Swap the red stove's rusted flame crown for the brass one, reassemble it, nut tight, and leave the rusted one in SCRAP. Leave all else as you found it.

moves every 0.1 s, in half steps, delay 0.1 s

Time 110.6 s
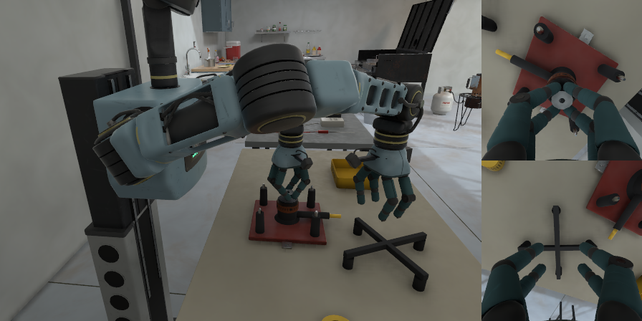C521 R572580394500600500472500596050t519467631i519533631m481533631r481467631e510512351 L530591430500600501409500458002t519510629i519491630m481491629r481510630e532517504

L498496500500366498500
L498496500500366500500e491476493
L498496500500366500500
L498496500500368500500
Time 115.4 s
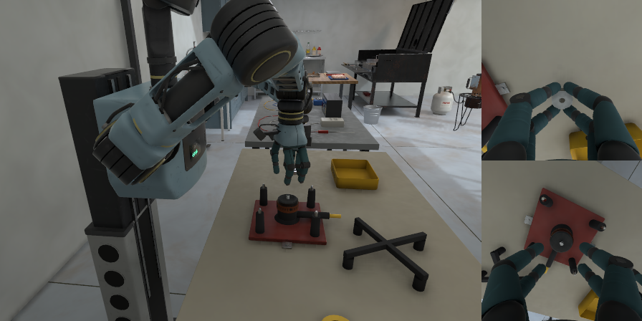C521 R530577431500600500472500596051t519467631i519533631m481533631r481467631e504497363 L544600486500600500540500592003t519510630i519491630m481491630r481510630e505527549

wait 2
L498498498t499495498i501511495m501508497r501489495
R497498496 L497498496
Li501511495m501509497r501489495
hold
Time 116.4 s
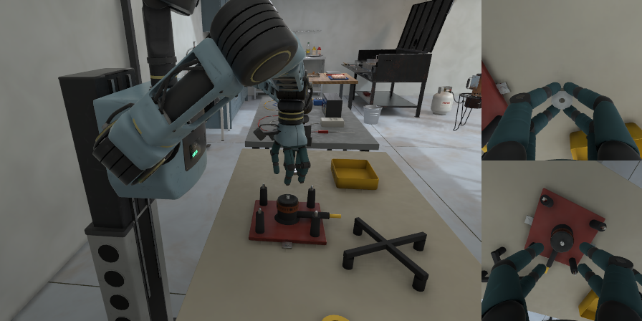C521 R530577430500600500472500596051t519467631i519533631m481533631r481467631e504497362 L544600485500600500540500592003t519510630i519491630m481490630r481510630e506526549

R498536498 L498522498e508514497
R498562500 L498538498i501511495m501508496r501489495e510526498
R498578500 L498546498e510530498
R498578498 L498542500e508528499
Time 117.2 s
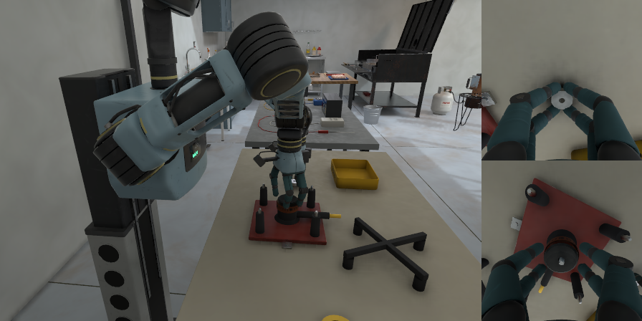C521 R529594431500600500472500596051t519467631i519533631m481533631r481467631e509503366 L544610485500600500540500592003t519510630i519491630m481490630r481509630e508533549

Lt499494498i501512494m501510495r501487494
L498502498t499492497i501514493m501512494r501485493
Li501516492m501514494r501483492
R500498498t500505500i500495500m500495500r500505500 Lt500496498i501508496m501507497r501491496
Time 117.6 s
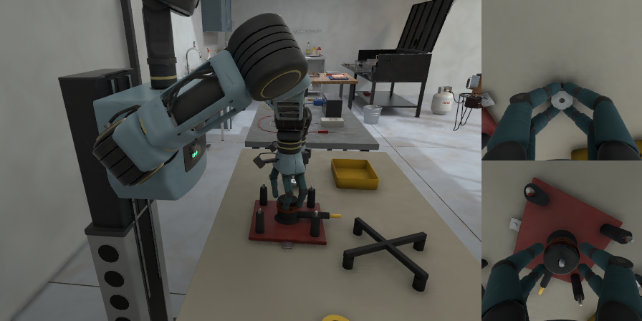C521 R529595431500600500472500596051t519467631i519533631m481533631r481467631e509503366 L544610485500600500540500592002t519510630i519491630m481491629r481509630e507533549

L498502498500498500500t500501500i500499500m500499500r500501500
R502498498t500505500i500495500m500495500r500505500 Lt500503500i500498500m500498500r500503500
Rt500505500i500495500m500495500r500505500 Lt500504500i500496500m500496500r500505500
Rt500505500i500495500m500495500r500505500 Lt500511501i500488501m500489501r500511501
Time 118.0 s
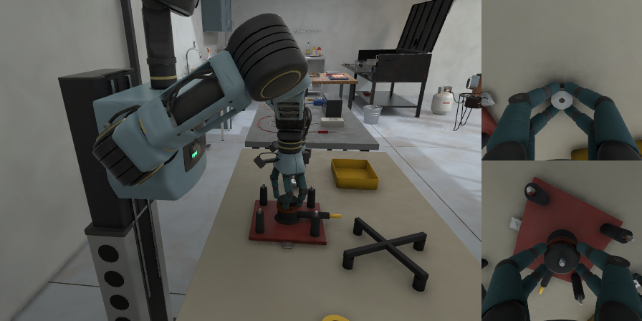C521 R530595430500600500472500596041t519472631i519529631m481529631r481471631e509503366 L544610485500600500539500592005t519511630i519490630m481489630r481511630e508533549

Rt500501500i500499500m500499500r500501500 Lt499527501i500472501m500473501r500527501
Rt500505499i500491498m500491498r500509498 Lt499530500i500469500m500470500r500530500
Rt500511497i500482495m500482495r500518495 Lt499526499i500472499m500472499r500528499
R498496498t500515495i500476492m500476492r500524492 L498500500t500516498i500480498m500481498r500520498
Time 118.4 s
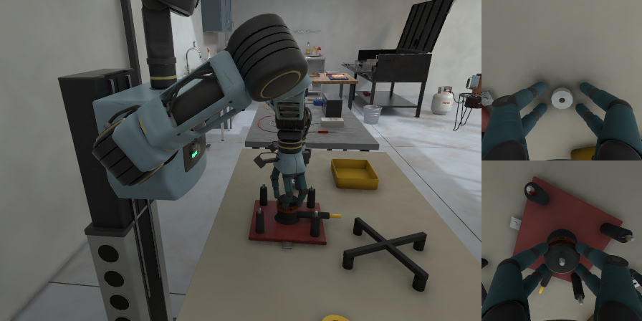C521 R530595431500600500472500596037t519474631i519527631m481527631r481473631e509503366 L544610485500600500539500592057t518538630i519465631m481465631r481534630e507533549

R498490498 L498492498t500498500
R498474498 L498476498t500491502i500503501m500505501r500504500
R498456498 L495456497500502500500t500490502i500511502m500511502r500492502
R505440493e485478484 L494438491500504500500i500512502m500511502r500488502
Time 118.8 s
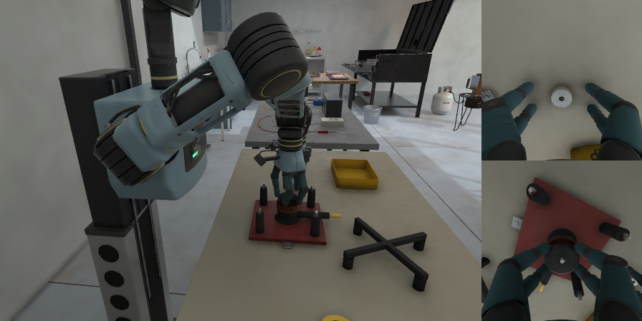C521 R530592430500600500472500596034t519476630i519526631m481526631r481474631e509503366 L544608485500600500539500592069t518540631i519454630m481455630r481548629e507533549

R517432481e482480479 L493424479500506500500m500507501
R541444465e487490470 L489418459500510500500t500499500i500504500r500494501
R566466445e498510464 L484416438500512500500r500497500
R588488429e506524465 L478420416500512502500
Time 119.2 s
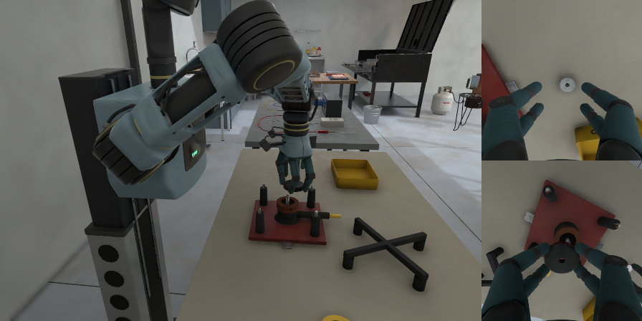C521 R534582427500600500472500596034t519476630i519526631m481526631r481474631e506499362 L543595481501600499543500590056t518536631i519464631m481464631r481537631e507529549

R597500422e511530468 L474430403500512502500
R599508421e512534474 L470444391500512500500
R597510422e515536479 L467460386500512500500
R597514422e518538485 L467474382500512500500
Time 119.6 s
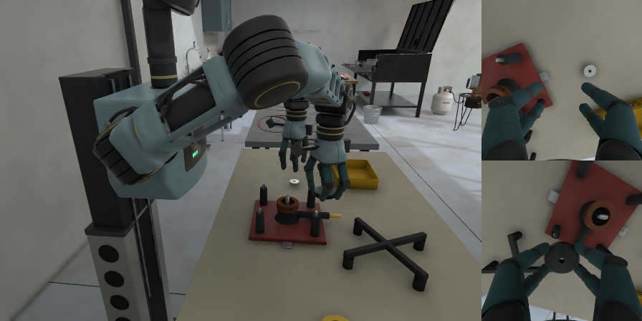C521 R551582414499600501472499596034t519476630i519526631m481526631r481474631e507504356 L539584465501600500549499587056t518536631i519464631m481464631r481536631e515520539

R597518422e521542493 L466482378498512500500
R595526424e522544500 L466486380498512500500
R591530427 L467490384498512500500
R579528437 L469492398498512500500
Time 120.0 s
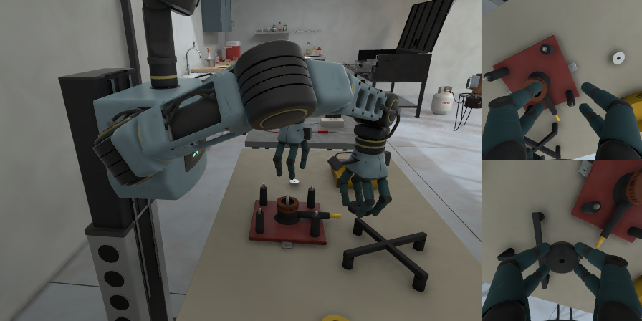C521 R568586401499600501472499596034t519476630i519526631m481526631r481474631e510511354 L533580444501600501555499583056t518536631i519464631m481464631r481536631e525513521

R563524449 L477494419498512500500
R541518467 L483494446496510501500
L490496473
L495498493498504500500
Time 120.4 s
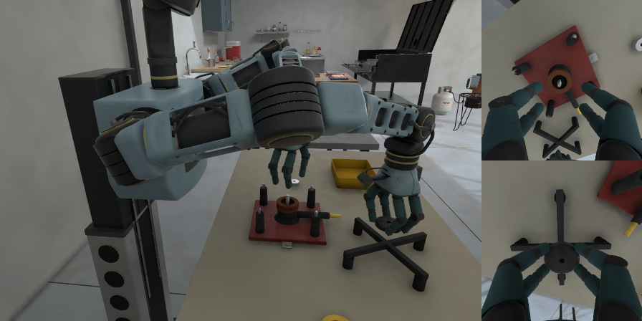C521 R579590392499600501472499596034t519476630i519526631m481526631r481474631e514518355 L530579431500600501561499579056t518536631i519464631m481464631r481536631e529511507

L498500500
hold
hold
hold
hold
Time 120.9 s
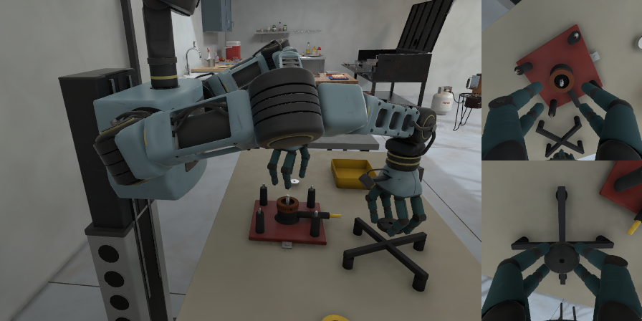C521 R579590392500600500472500596034t519476630i519526631m481526631r481474631e514519355 L530579430500600500562500579056t518536631i519464631m481464631r481536631e530511506

hold
R498496502t499512497 L496500503
hold
R498498502 L498500502
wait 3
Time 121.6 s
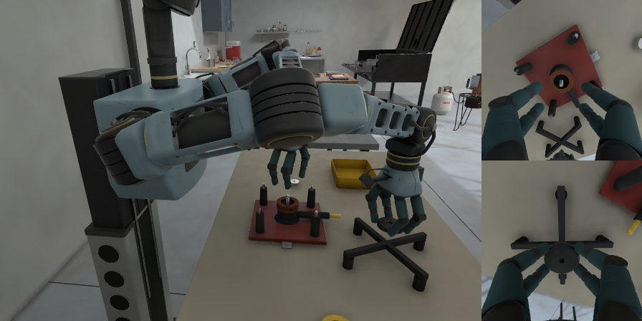C521 R580590393500600500472500596034t519476630i519526631m481526631r481474631e514519355 L530579431500600500562500579056t518536631i519464631m481464631r481536631e530511506

R496512501 L496516501
R494528503500498500500 L496534501
R496542503e507518507 L496556499
R496544503 L498566498
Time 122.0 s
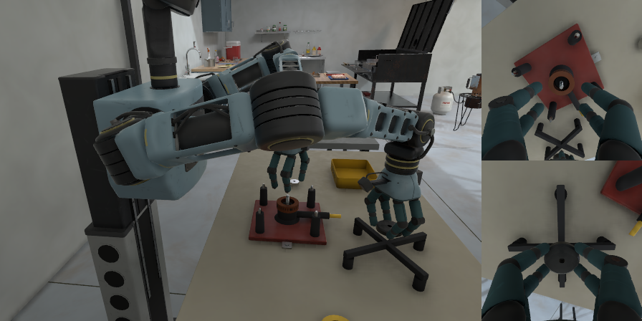C521 R579593393500600500472500596034t519476630i519526631m481526631r481474631e514520355 L530583431500600500562500579056t518536631i519464631m481464631r481536631e530512506

R498538500 L496568501
R496526501 L496562503
R496514501 L496550503
L498536500
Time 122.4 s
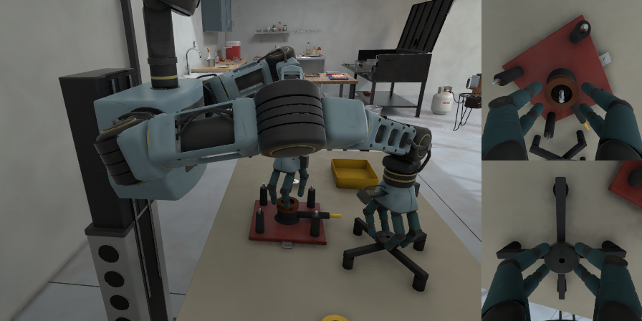C521 R579600393500600500471500596034t519476630i519526631m481526631r481474631e515522356 L530594430500600500562500579056t518536631i519464631m481464631r481536631e532517504

L498520500
R498498500
hold
hold
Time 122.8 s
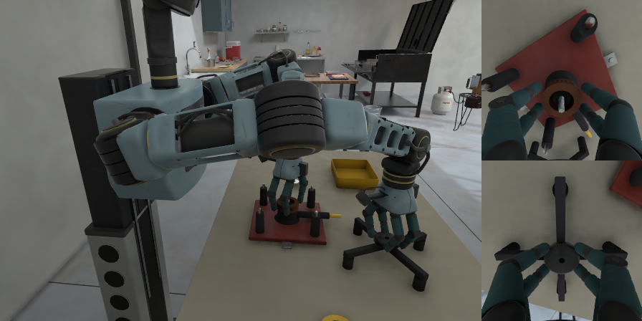C521 R579600393500600500471500596034t519476630i519526631m481526631r481474631e516523356 L530598430500600500562500579056t518536631i519464631m481464631r481536631e533519503

hold
Rt500506499i500488497m500488497r500512497 L498498500t500495500i500505500m500505500r500495500
R498500500500498500500t500501500i500501500m500501500r500501500 L498498500500498500500
Rt500498500i500502500m500502500r500498500 Lt500495500i500505500m500505500r500495500
R496498501500500500500t500496500i500504500m500504500r500496500 L498498500500500500500t500495500i500505500m500505500r500495500
R496494501t500489500i500510500m500510500r500490500 Lt500495500i500505500m500506500r500495500
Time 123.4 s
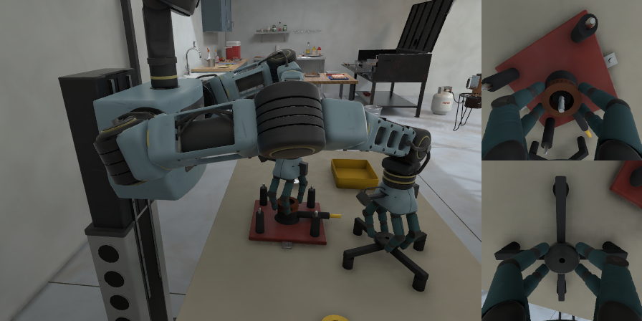C521 R579600393500600500471500596038t519474631i519528631m481528631r481472631e516523356 L529598430500600500561500579047t518531631i519468631m481468631r481532631e533519503

R498484500t500487500i500511500m500512500r500488500 Lt501500500i500501500m500500499r500499500
R498466498t500492500i500507500m500508500r500493500 Lt500493498i500511498m500512497r500489498
R493450495m500503500 Lt500485496i500523494m500523493r500478494
R478446477e482466477 L498494500t500479493i500531489m500531489r500470489
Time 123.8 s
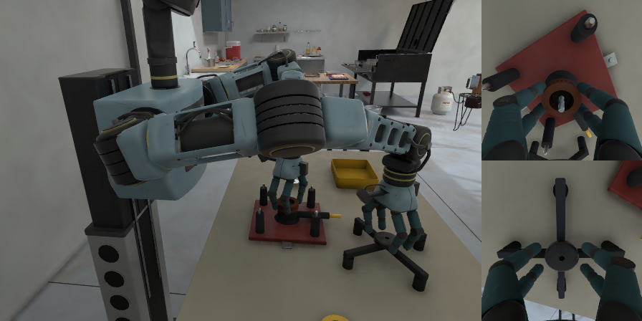C521 R579598393500600500471500596059t519462631i519537631m481538631r481462631e515522355 L530598430500600500562500579043t519529631i519470631m481469631r481530631e533519503

R462452455 L498484500t500481494i500529489
R442474432 L498464498
R430492416e447492407 L498444498i500529489
R422506407 L503424504
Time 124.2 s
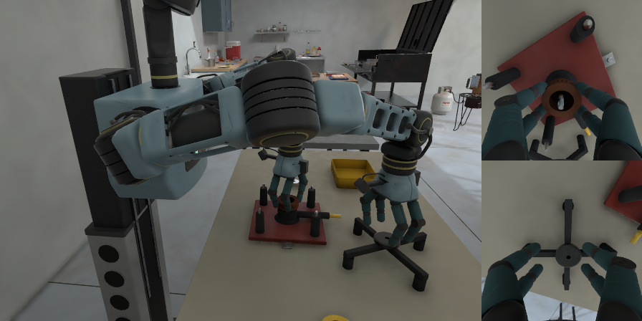C521 R574590387500600500471500596060t519462631i519538631m481538631r481462631e510516348 L530596430500600500562500579039t519527630i519472631m481471631r481528631e533518503

R420512404e433520399 L512418512
R420512404e428524406 L534434537500498500500
R420514406 L559460561500494500500
R422512405e416532420 L578486581500492500500
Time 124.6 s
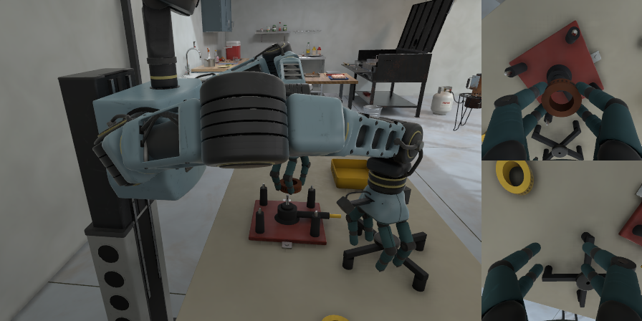C521 R561592370501600501471499596060t519462631i519538631m481538631r481462631e498517330 L532583432500600500561500579038t519527630i519472631m481471631r481528631e530514508

R422512407e413542427 L589500589500492500500
R425512409e411542435 L592506595502492500500
R427514414e414544447 L592508595502490500500
R440510429e427538461 L592510595502490498500
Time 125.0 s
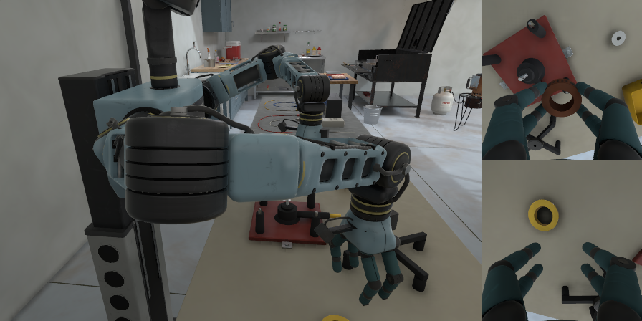C521 R548594354501600501471499596060t519462631i519538631m481538631r481462631e482524316 L547582446499600499558501582038t519527630i519472631m481471631r481528631e527517520

R455508446e449534476 L592514595502490498500
R473504470 L594516594502492498500
L592518595502492500500
L594520594500492500500
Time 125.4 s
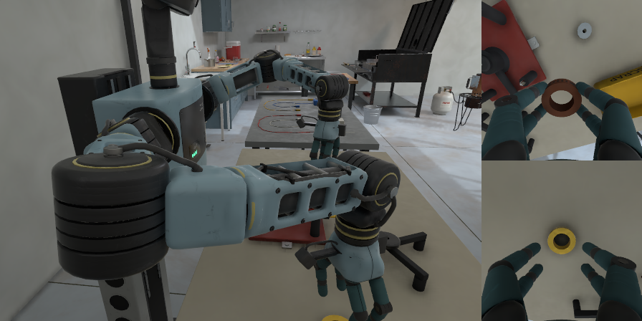C521 R540595344500600501471499596060t519462631i519538631m481538631r481462631e471529311 L563584462500600500553501585038t519527630i519472631m481471631r481528631e524521528

L592520595502490498500
L592520595502490498500
L590520593502490498500
L587520589502492498500
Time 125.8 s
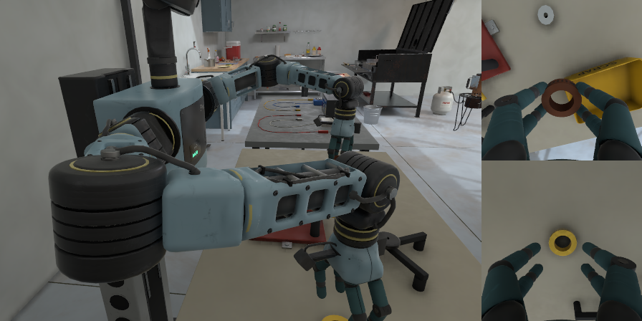C521 R540595343500600500471500596060t519462631i519538631m481538631r481462631e471530310 L579587478499600499548501588038t519527630i519472631m481471631r481528631e524525531

L582518584502492498500
L568514568502492498500
L551510551502492498500
L529506528t499483495i501529489m501529490r501471490
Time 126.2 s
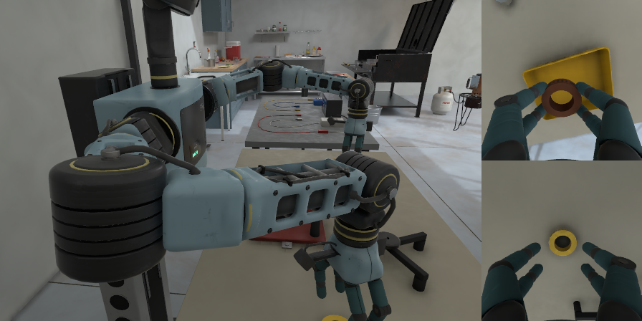C521 R540595343500600500471500596060t519462631i519538631m481538631r481462631e471530310 L594591493499600499544501590038t519527630i519472631m481471631r481528631e526528528

L510502515i501529489m501529490r501471490
Li501529488m501529490r501471489
Li501529488m501529490r501471489
Li501529489m501529490r501471490
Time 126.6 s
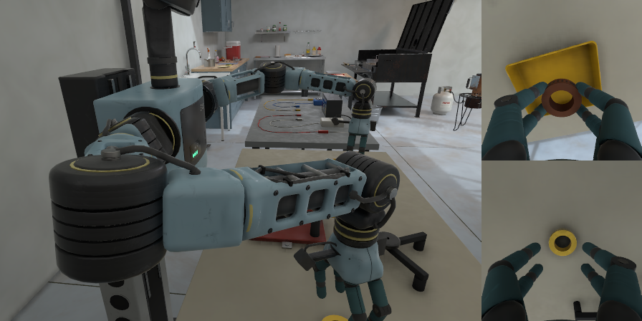C521 R540595343500600500471500596060t519462631i519538631m481538631r481462631e471530310 L598592496499600500542500591038t519527630i519472631m481471631r481528631e527529527

Li501529489m501529490r501471489
Li501529489m502529490r501471489
Li502529489m502529490r502471489
Li502529489m502529490r502471489
R496502501i500499500r500501500 L498500498500498498500i502529489m502529490r502471489
R492518501t500506500i500491499m500491499r500509499 L493512493500492500500i502529489m502529490r502471489e501500496
R488536500t500502500i500498500m500497500r500502500 L488526488500486500500i502529489m502529490r502471489e503502495
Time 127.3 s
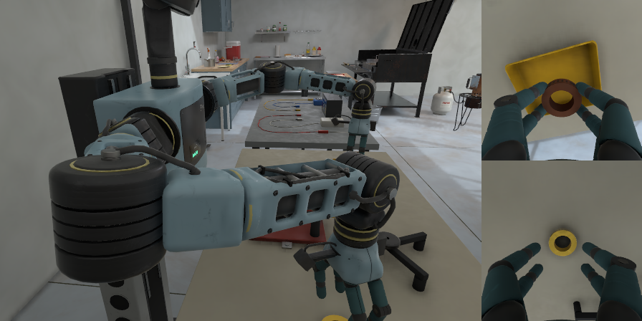C521 R539596343500600500471500596059t519462631i519537631m481538631r481462631e471530310 L598592496500600500541500591038t519527630i519472631m481471631r481528631e527529527

R490554500t500508500i500489499m500488499r500512499 L488546488500488500500i502529489m502529490r502471489
R492562499t500499500i500502500m500502500r500498500 L491558493i502529489m502529490r502471489
R496556501m500503500 L494562499i502529489m502529490r502471489
R496542503 L496556501i502529489m502529490r502471489
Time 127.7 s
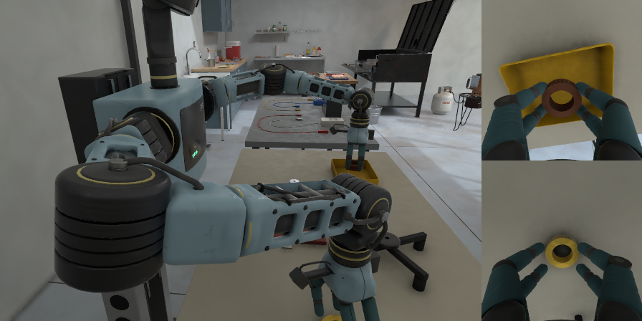C521 R538605343500600500471500596049t519467631i519531631m481532631r481469631e471532310 L596600494500600500536500593038t519527630i519472631m481471631r481528631e528531527

R498522500 L498542500i502529489m502529490r502471489
L496530501i502529489m502529490r502471489
L496516501i502529489m502529490r502471489
Li502529489m502529490r502471489
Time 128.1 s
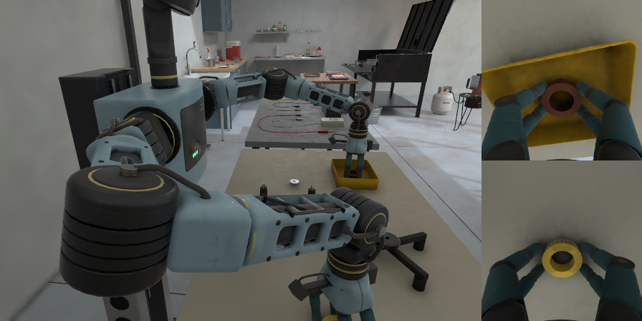C521 R538609343500600500471500596054t519464631i519535631m481535631r481465631e472533310 L596608494500600500536500593038t519527630i519472631m481471631r481528631e528534526

Li502529489m502529490r502471489
Li502529489m502529490r502471489
Li502529489m502529490r502471489
Rt500505500i500495500m500495500r500505500 Lt499487497i502522493m502522494r502478493
R498498502 Lt500496499i501508498m501508498r501492498
R499498504t500505500i500495500m500495500 L498500500500498500500t500501500i500499500m500499500r500501500
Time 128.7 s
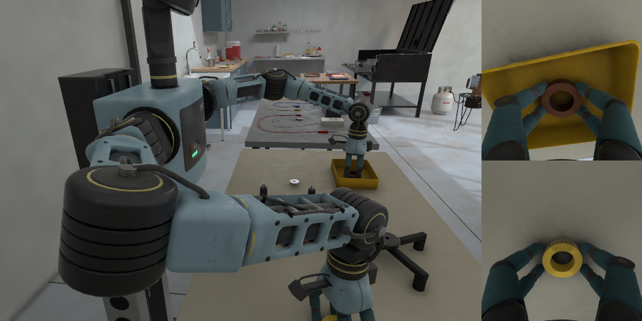C521 R538609343500600500471500596053t519465631i519534631m481535631r481465631e472533310 L596608494500600500536500593039t519527630i519472631m481471631r481528631e528535526

Rt500505500i500495500m500499500r500505500 Lt500503500i500497500m500497500r500503500
R500500502t500505500i500495500m500501500 L498500502500500500500t500504500i500495500m500495500r500504500
Rt500502500m500495500r500504500 L498494502t500510500i500490500m500490500r500510500
Rt500509498i500484496m500482496r500515497 L498484502t499510500m500491500
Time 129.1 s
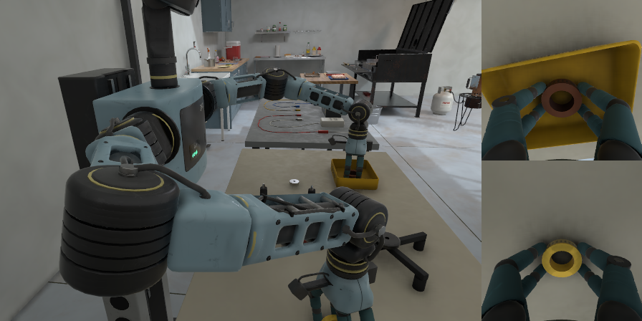C521 R538609344500600500471500596043t519471631i519530631m481532631r481470631e472533310 L596608494500600500535500594046t519531630i519469631m481468631r481531631e528535526

Rt500516495i500473491m500471491r500525492 L498464500t499506500i500494500m500495500r500506500
R498498500t500519494i500470489m500469489r500529490 L496444499i500498500m500499500r500502500
R496492501i500472490m500471490r500529490 L488426498
R496484501t499517495 L475420496
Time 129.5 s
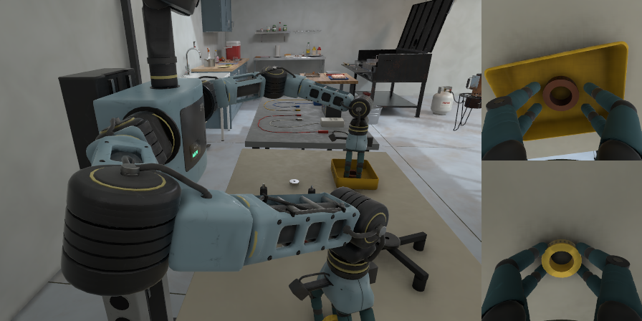C521 R538609344500600500471500596038t519473630i519527631m481529631r481471631e472533311 L596604495500600500536500593062t518539630i519461631m481461631r481539631e528533527

R497464507 L442438491500502500500
R497444519 L406466485500504500500
R492434552 L379490481500506502500e449484561
R489434585 L367502479500508502500
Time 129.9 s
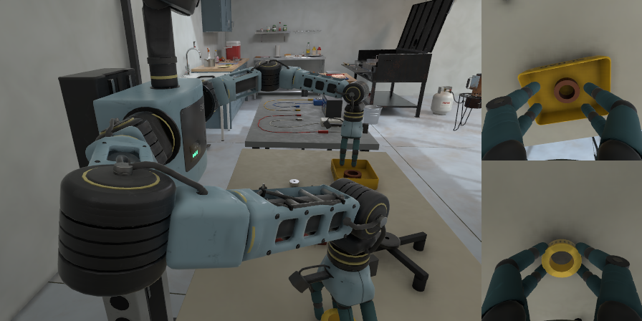C521 R538605345500600500471500596038t519473630i519527631m481529631r481471631e471532310 L588592493501600500537500593062t518539630i519461631m481461631r481539631e523528534

R488440611 L365508477498508502500
R487446622 L364512475498508502500
R486450628e567460538 L367514477499506504500
R484452628e570456547 L373516478501508504500
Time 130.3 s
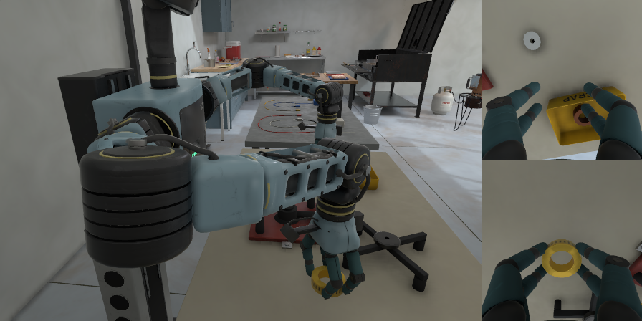C521 R537594361500600500471500596038t519473630i519527631m481529631r481471631e478528313 L566593489502600500541499591062t518539630i519461631m481461631r481539631e513528544

R485454630e574454557 L392516481
R485458630e576456567 L415514485498506502500
R487464632 L448508490498504502500
R485470634
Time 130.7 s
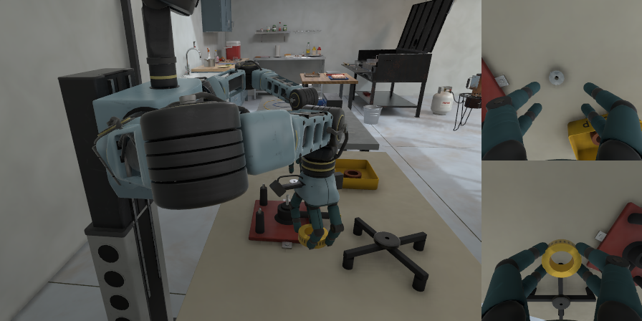C521 R534586383500600499471501596038t519473630i519527631m481529631r481471631e490520322 L547596486501600501544499590062t518539630i519461631m481461631r481539631e506530550

R485478636
R485484636e569474600
R486488638e564476607
R485492634e554480611
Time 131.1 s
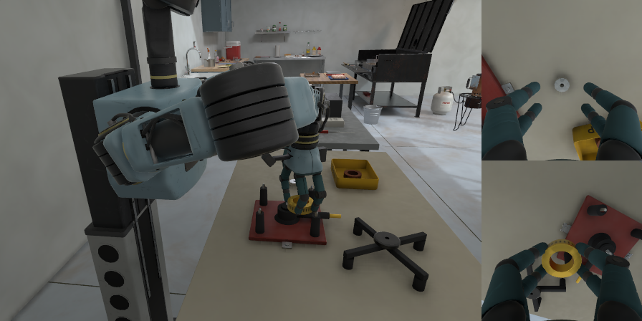C521 R532582406500600499471501596038t519473630i519527631m481529631r481471631e503514337 L544596485500600500545500589062t518539630i519461631m481461631r481539631e505530550

R484500616
R488512591
R493526556
R496536527
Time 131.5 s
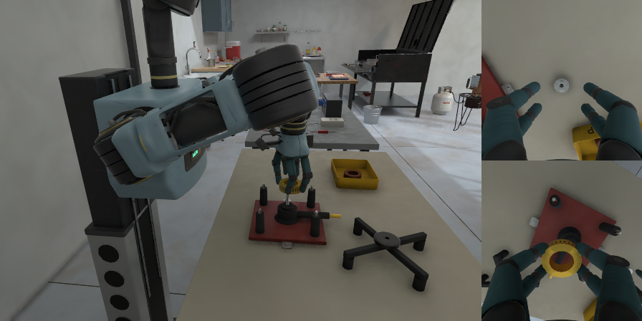C521 R530582427500600499471501596038t519473630i519527631m481529631r481471631e511512355 L544597485500600500545500589062t518539630i519461631m481461631r481539631e505531550

R497530507
R498516500
hold
hold
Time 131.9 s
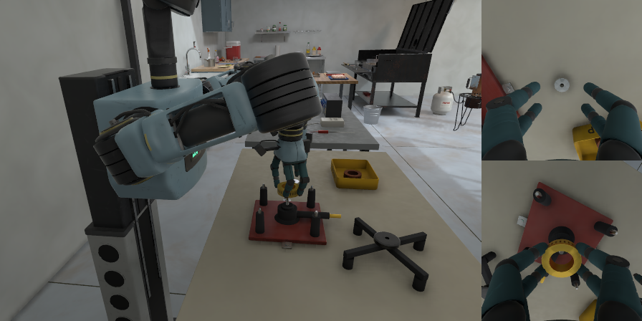C521 R530587431500600500471500596038t519473630i519527631m481529631r481471631e513514358 L544596485500600500545500589062t518539630i519461631m481461631r481539631e505531550

hold
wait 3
R497498496
L497498496
R497498496
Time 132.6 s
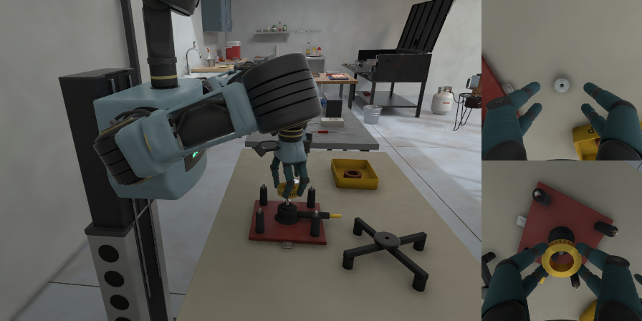C521 R530587431500600500471500596038t519473630i519527631m481529631r481471631e513514358 L544596485500600500545500589062t518539630i519461631m481461631r481539631e505531550

hold
hold
hold
R497504496 Lt500487500i500512500m500512500r500488500
R495512497
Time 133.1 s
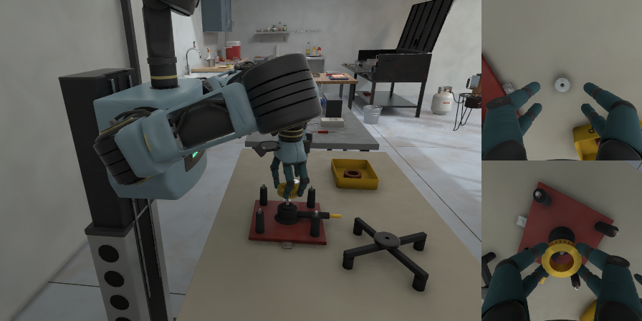C521 R530587431500600500471500596038t519473630i519527631m481529631r481471631e513514358 L544596485500600500545500589061t518539630i519461631m481461631r481539631e505530550

R495518497 Lt500488500i500512500m500512500r500488500
R496520499 Lt500490500i500511500m500512500r500488500
R498520498 Lt500496500i500508499m500507499r500493499
R498520498 Lt500497500i500504500m500503500r500497500
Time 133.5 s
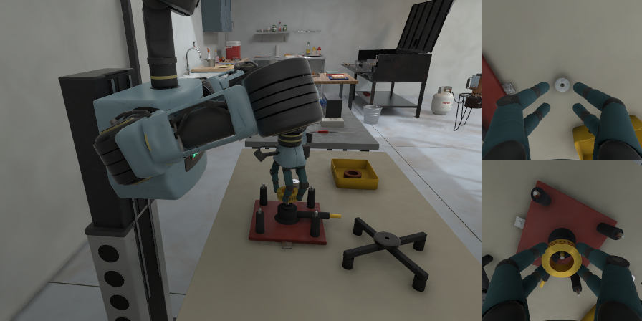C521 R529591430500600500471500596038t519473630i519527631m481529631r481471631e514516358 L544596485500600500545500589030t518523631i519476631m481476631r481524631e505530550

R498522498e503504506 Lt500496499i500507498m500507498r500493498
R498522498i501472490m501471490r501529489 Lt500489496i500517494m500517494r500483494
R498522498 Lt500498500i500505499m500504499r500496499
R498520498 Lt500493499i500512497m500511497r500489497
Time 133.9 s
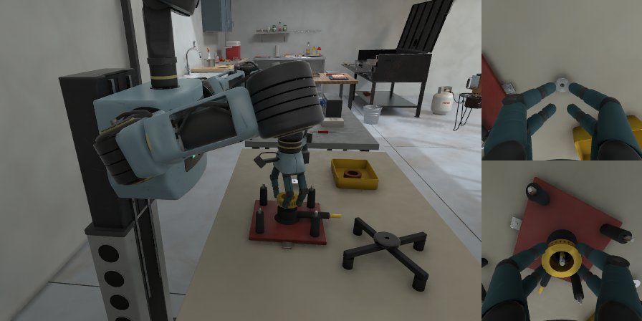C521 R530595430500600500471500596038t519473630i519527631m481529631r481471631e514517359 L544596485500600500545500589012t518515628i519487628m481487628r481513628e505530550

R498516498 Lt500505502i500492503m500492503r500508503
R498512498 Lt500505502i500491503m500492503r500508503
hold
hold
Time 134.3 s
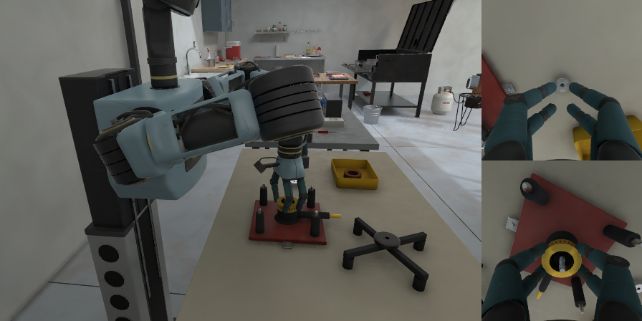C521 R530598430500600500471500596038t519473630i519527631m481529631r481471631e515518359 L544596485500600500545500589020t518519631i519483630m481482630r481517630e505530550

hold
R498500498t499512497i501479494m501478494r501522494
Rt500504499i500493498m500492498r500508498
Rt500499500i500501500m500501500r500499500
Rt500497500i500503500m500503500r500497500
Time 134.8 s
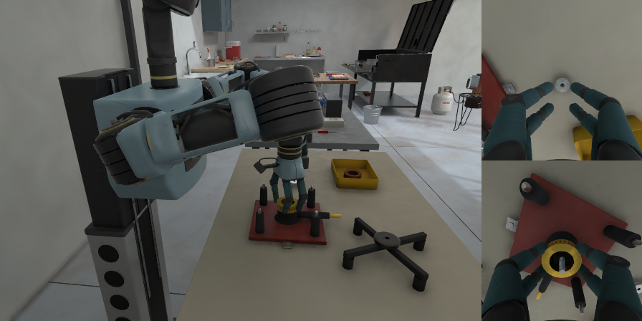C521 R530598430500600500471500596040t519472630i519528631m481530631r481470631e515518359 L544596485500600500545500589024t518520631i519480631m481480631r481520631e505530550

R498494498t500495500i500505500m500504500r500495500
R498486498t499489500i500510500m500510500r500490500
R498464498
R498444498t499495500m500505500r500496500
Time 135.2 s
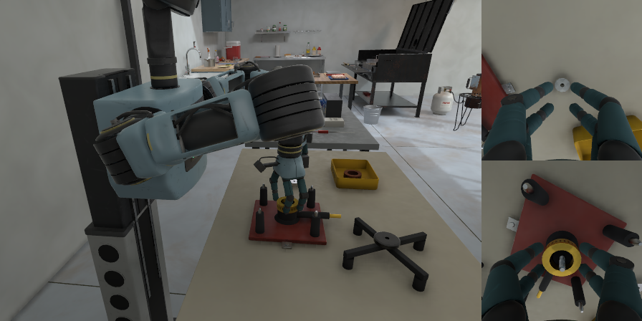C521 R530597430500600500471500596055t519464630i519535631m481537631r481463631e515518359 L544596485500600500545500589024t518520631i519480631m481480631r481520631e505530550

R503426493i500502500m500501500
R512422486e484470486
R539438467e484480476
R566462447e489498469
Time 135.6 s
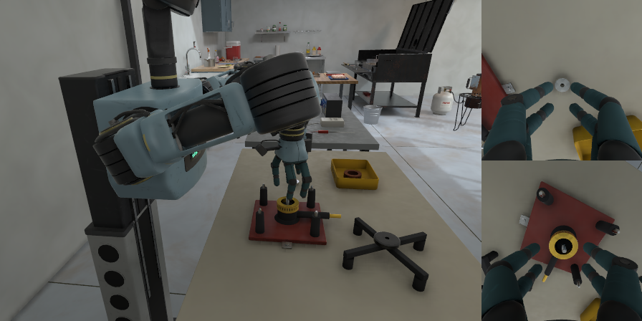C521 R531585429500600500471500596061t518461630i519539631m481540631r481461631e513514357 L544596485500600500545500589024t518520631i519480631m481480631r481520631e505530550

R588484431e492512465
R599498421
R602506419
R602510417498502498500
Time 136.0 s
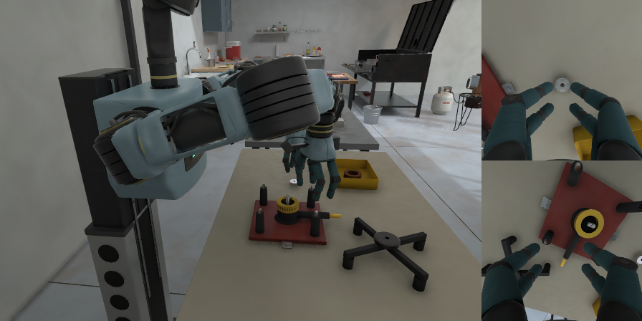C521 R546582418499600501471499596061t518461630i519539631m481539631r481461631e511515351 L544596485500600500545500589024t518520631i519480631m481480631r481520631e505530550

R602512419e504526489
R602516419e508524499
R601518421e511526508
R595520424e514530514
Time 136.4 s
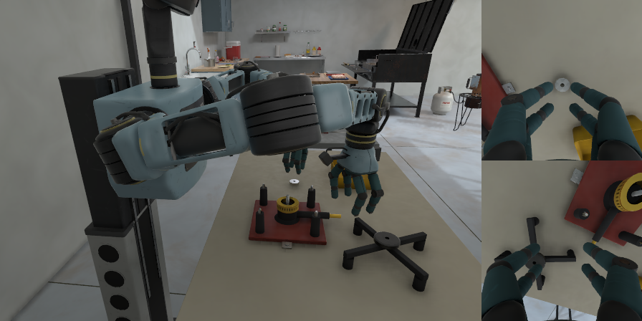C521 R564584404499600500472499596061t518461630i519539631m481539631r481461631e512519349 L544596485500600500545500589024t518520631i519480631m481480631r481520631e505530550

R581518434e515528518
R561516450
R534510470
R514504488
